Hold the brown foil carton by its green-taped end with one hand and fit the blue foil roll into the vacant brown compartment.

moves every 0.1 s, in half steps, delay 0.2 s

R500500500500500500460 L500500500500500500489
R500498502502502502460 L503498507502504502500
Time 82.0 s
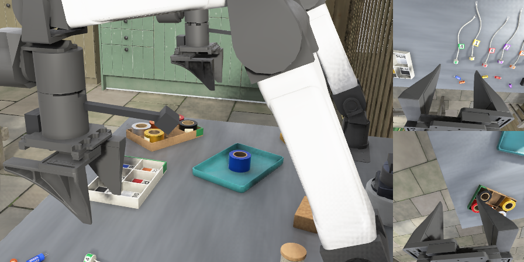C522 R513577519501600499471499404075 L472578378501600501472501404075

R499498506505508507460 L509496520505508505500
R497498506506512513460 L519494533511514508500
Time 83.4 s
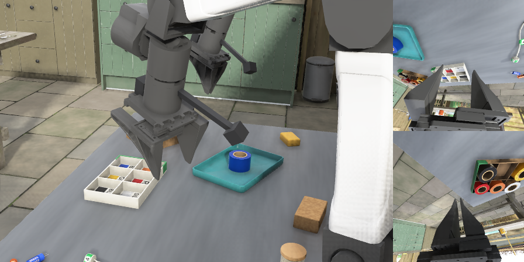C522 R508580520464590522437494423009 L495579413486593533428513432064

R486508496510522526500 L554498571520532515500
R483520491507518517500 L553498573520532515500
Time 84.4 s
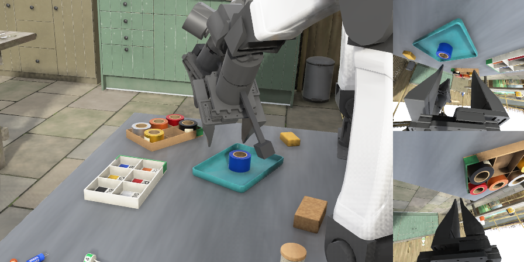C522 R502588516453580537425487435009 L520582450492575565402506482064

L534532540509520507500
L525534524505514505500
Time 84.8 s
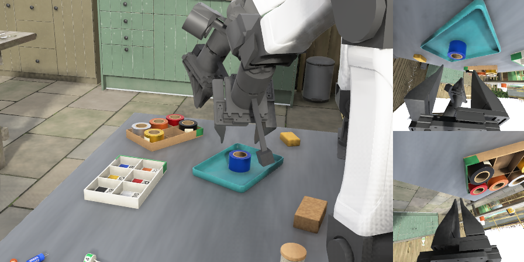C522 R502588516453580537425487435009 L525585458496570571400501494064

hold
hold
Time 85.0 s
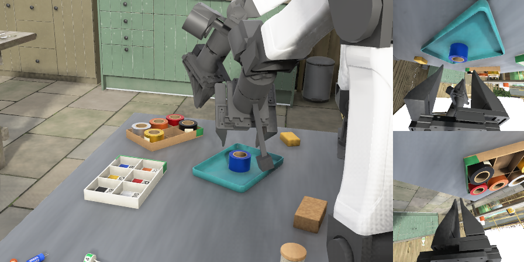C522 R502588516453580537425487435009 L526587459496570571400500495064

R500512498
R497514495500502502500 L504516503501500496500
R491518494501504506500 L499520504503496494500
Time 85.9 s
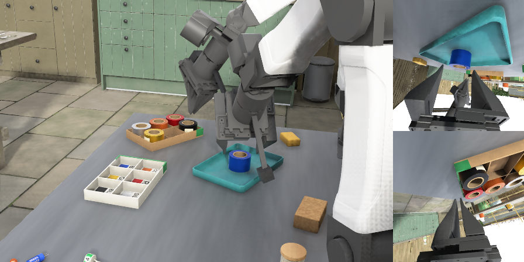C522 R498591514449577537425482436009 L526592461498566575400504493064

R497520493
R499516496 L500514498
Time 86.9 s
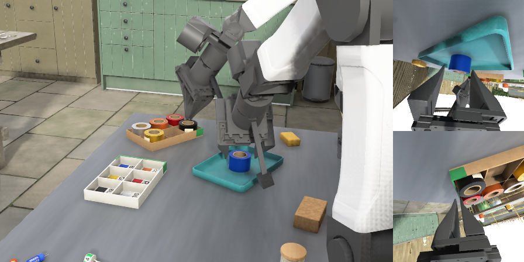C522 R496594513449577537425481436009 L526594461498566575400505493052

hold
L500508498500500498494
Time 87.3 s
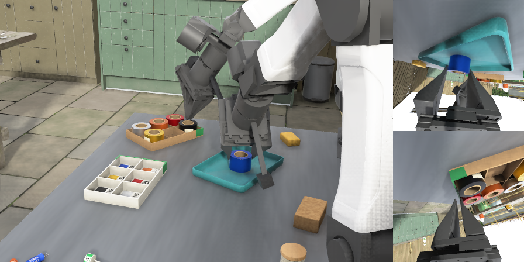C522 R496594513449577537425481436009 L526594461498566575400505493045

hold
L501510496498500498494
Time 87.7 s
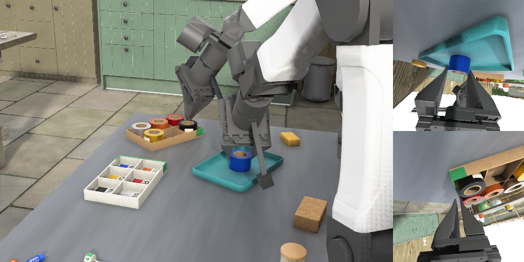C522 R496594513449577537425481436009 L526594461498566575400505493044

R500514498500498500500 L500486500502500498500
R501516496500496500500 L500466502504500499500
R501522494 L500450502
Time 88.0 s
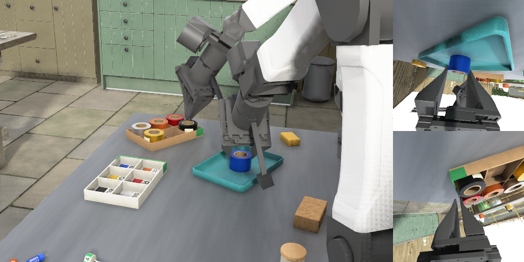C522 R496594513449577537425481436009 L526594461498566575400505493044

R501524494500496498500 L497436508506500501500
R501522494 L496428512
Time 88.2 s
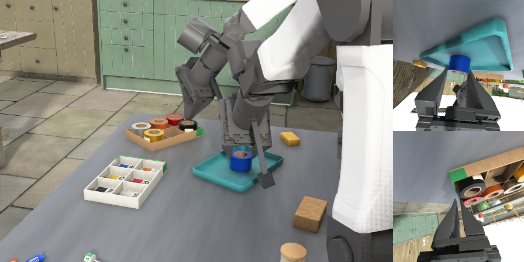C522 R496595513448577537426481435009 L527593460498567574400505493044

R501518494 L496428512
L495440507
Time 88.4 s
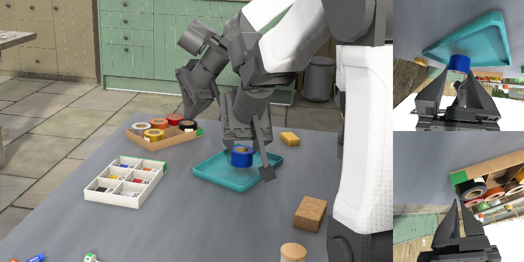C522 R496596513448577537426481435009 L527590460498567574400505493044

R501514494498498498500 L495454507
hold
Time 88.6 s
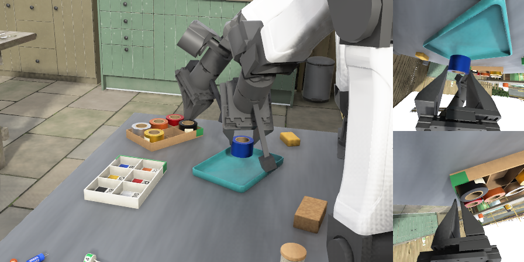C522 R496596513447577537426481435009 L526584460498566575400505493044

R501512494
hold
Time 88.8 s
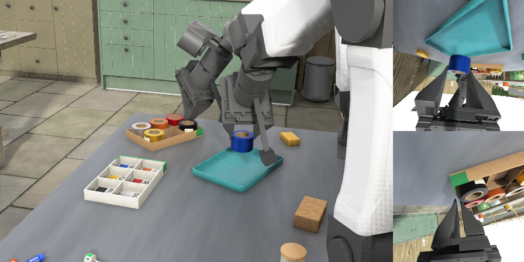C522 R496596513448577537426481435009 L526583460498566575400505493044

hold
R501512494498498498503
R501512494498498498503
R501512494498498498494
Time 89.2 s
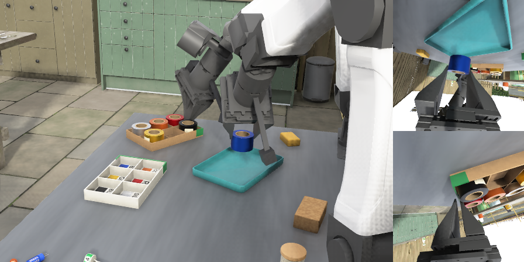C522 R496596513448577537426481435009 L526583460498567575400505493044

hold
hold
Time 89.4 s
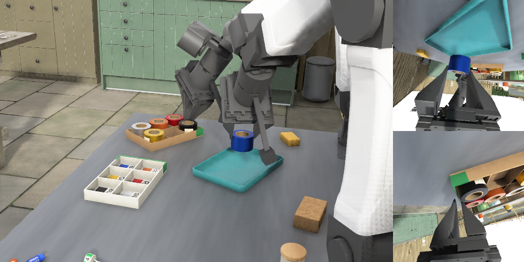C522 R496596513448577537426481435012 L526583460498567575400505493044

hold
hold
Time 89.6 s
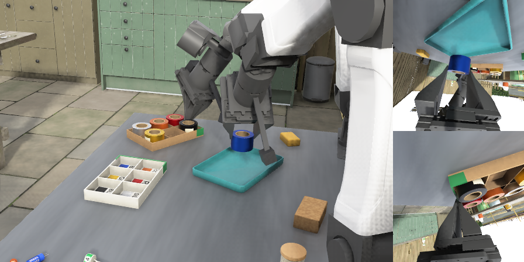C522 R496596513447577537426480435002 L526583460498567575400505493044

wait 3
R500500500495500505500
R498490502492502515500
R498490500487500520500
R498490500482500522500
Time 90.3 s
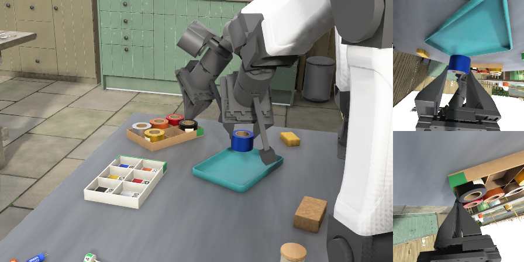C522 R496596514447577536426480436002 L526583460498567575400505493044

R496490499485500520500
R496490497487500516500
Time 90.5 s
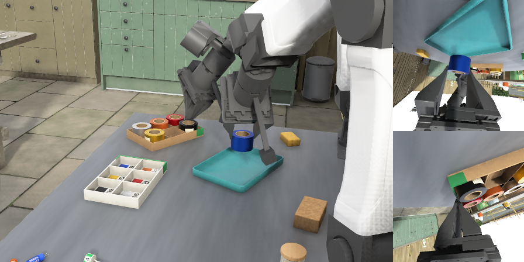C522 R496596514442574533428472437003 L526583460498567575400505493044

R496492497492500513500
hold
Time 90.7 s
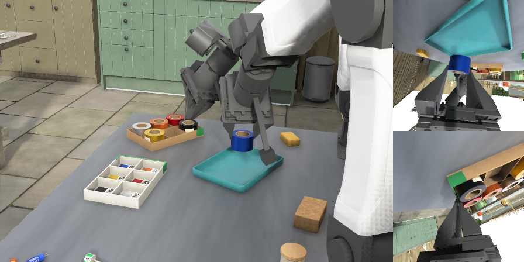C522 R496596514439573530429467437003 L526583460498567575400505493044

hold
L490488513502502500500
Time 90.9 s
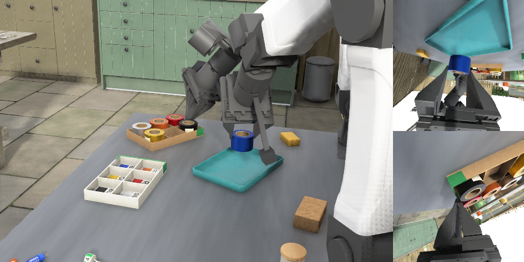C522 R496595514437572529430464438003 L526583460498567575400505493044

L481496519500504502500
L466496535500508502500
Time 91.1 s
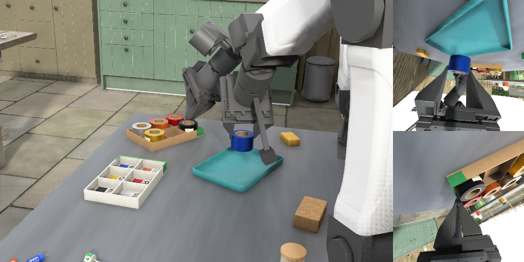C522 R496595514437572529430464438003 L526583460498566575400505493044

L454496547500510500500
L442496562500510500500
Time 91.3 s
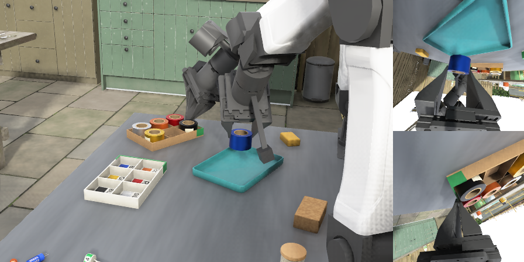C522 R496596514437572529430464438003 L525582462498567574400504494044

L435498569502512500500
L432500572502514500500
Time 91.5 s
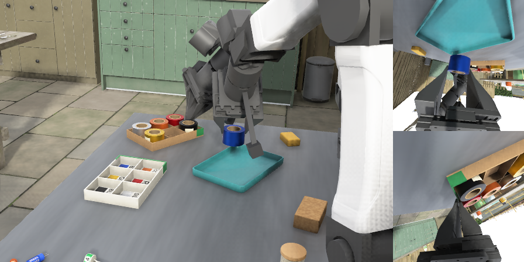C522 R496596514437572529430464438003 L521582466500567575400504497044

L430504572502514500500
L426504571502514500500
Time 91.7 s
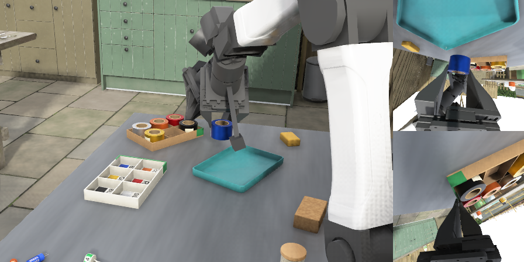C522 R496596514437572529430464438003 L513581474504566575400503502044

L427504567500512500500
L429506566500512500500
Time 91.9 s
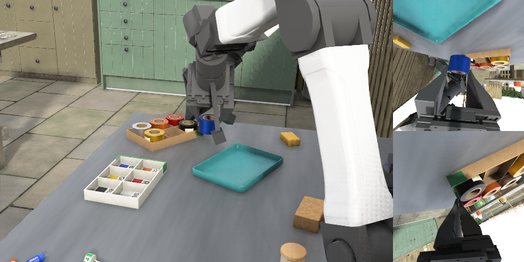C522 R496596514437572529430464438003 L506581482507565576400503506044

L436510561500512498500
L450518547496510497500
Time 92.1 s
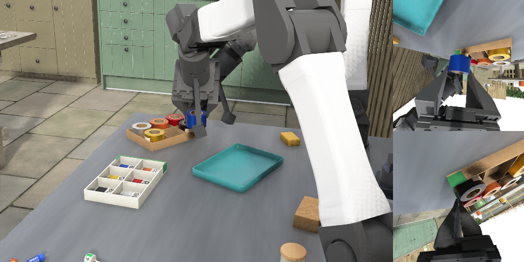C522 R496596514437572529430464438003 L501581487509565576400502509044

L465524529494508497500
L482528511
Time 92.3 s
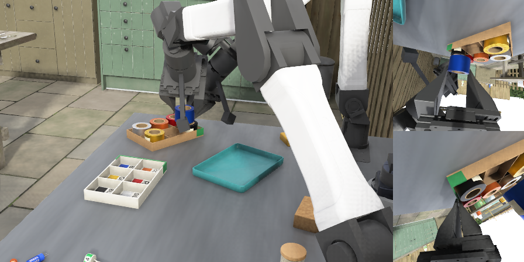C522 R496596514437572529430464438003 L495581493511564576401502513044

L494530501493502495500
hold
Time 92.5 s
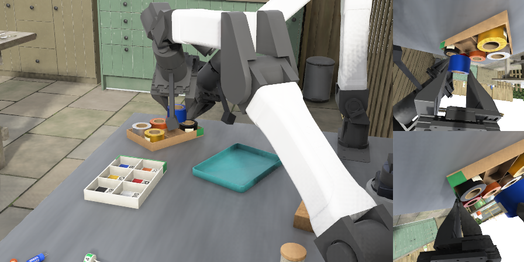C522 R496596514437572529430464438003 L490581498513564576401501516044

hold
hold
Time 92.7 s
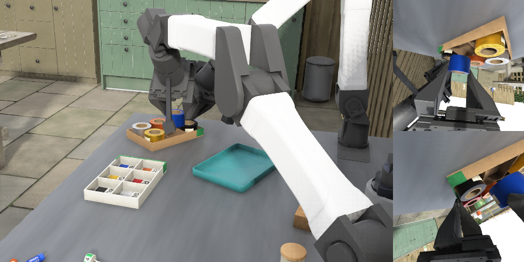C522 R496596514437572529430464438003 L490583498514566574401503516044

hold
L491484503506502503500
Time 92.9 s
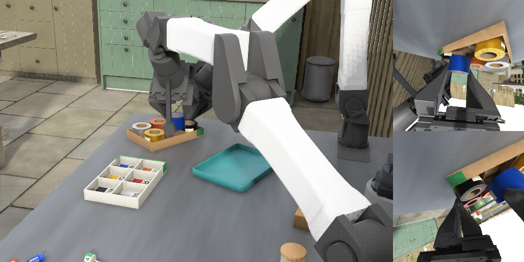C522 R496596514437572529430464438003 L490584498514566574401503516044

L487466506509502506500
L485460508513502506500
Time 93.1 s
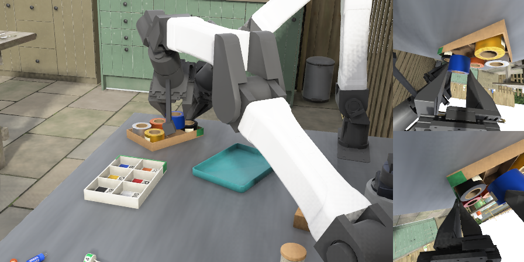C522 R496596514437572529430464438003 L490585497514567573401504516044

L485470506511500506500
L490480502509500506500
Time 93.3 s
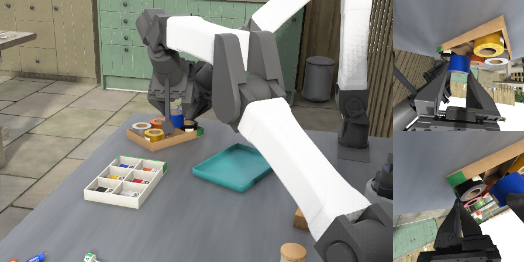C522 R496595514437572529430464438003 L489584497514566574401503516044

L492480501
L491476503
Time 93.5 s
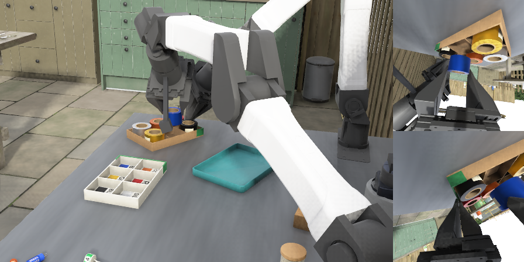C522 R496596514437572529430464438003 L489585498514565575401502516044

hold
hold
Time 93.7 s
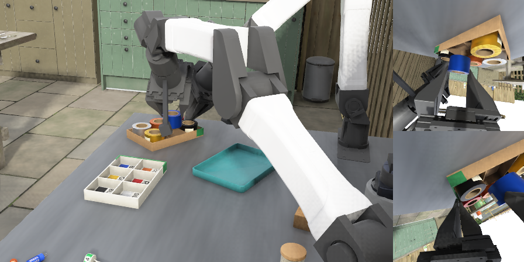C522 R496596514437572529430464438003 L489586497514565575401502516044

L491466503
hold
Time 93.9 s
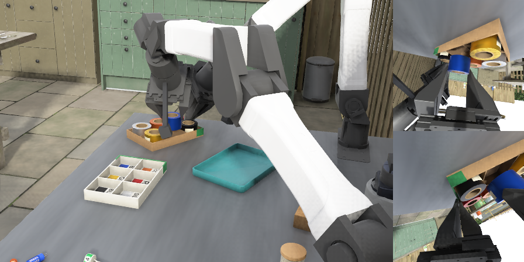C522 R496596514437572529430464438003 L489587497513565575401502516044

hold
L490462500505500507500
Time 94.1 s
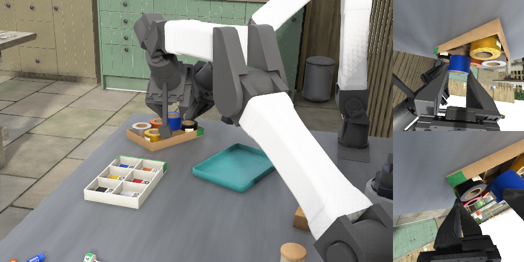C522 R496596514437572529430464438003 L489587497513565575401502516044

L488460496505498507500
L487466494503498507500
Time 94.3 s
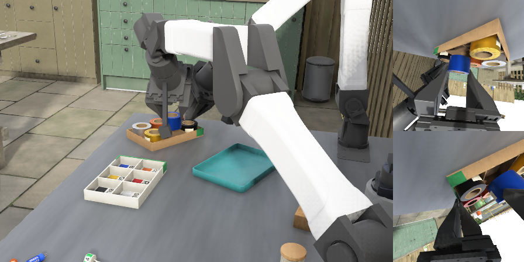C522 R496596514437572529430464438003 L489586497513565574401502516044

L491482493501498504500
L492486497
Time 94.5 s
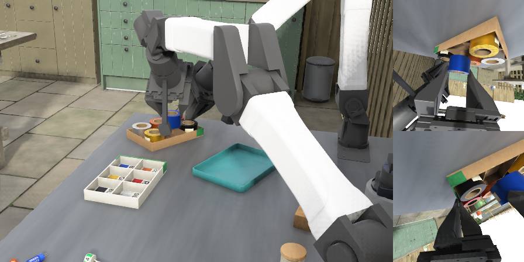C522 R496596514437572529430464438003 L488585497512566575401501515044

L490486502505498505500
L489484504
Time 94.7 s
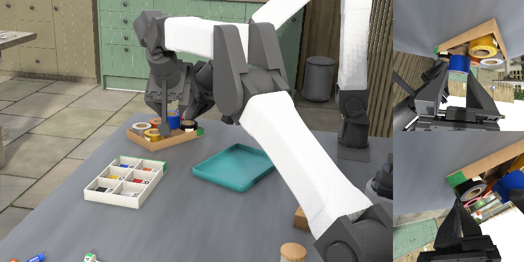C522 R496596514437572529430464438003 L488586496512566574401501515044

L490486502
hold
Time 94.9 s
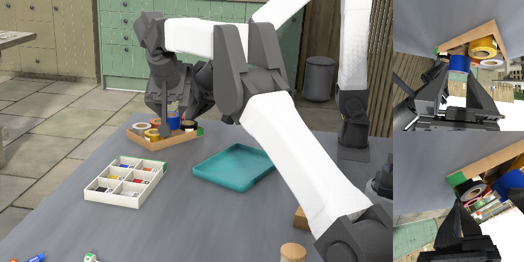C522 R496596514437572529430464438003 L488586496512566574401501515044

L491476503
L491476503
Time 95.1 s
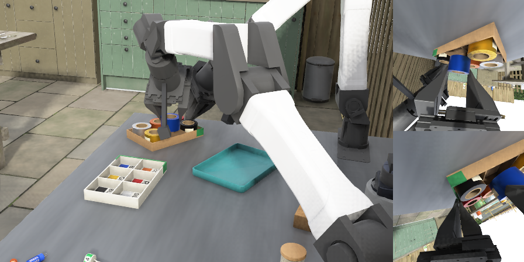C522 R496596514437572529430464438003 L488587496512566574401501515044

hold
L491478503
L497488504504500503500
L501502504502502498500
L501510504503502496500
L509518506501502494500
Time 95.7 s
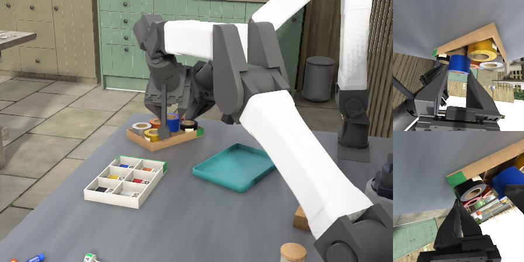C522 R496596514437572529430464438003 L488588497512566574401501516044

L508524503
L508526501
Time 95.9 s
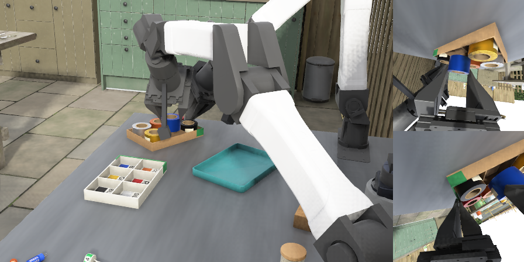C522 R496596514437572529430464438003 L489588497514565574401502516044

L506508501500500498500
L503482507506500501500
